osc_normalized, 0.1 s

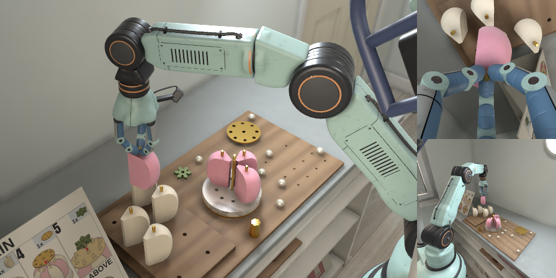R 533 249 275, 0 1 -100, -58 82 1, 2, tips 0 -10 146, 9 5 146, -7 4 146. Base. Camera -87 742 970, 50 -58 -65, -75 -67 2

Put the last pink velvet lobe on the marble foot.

[-0.045, -0.075, 0.001, 0.005, -0.003, -0.250, 1.00, 0.000, 0.000, 0.000, 0.000, 0.000, 0.000, 0.000, 0.000, 0.000, 0.000, 0.000, 0.000]
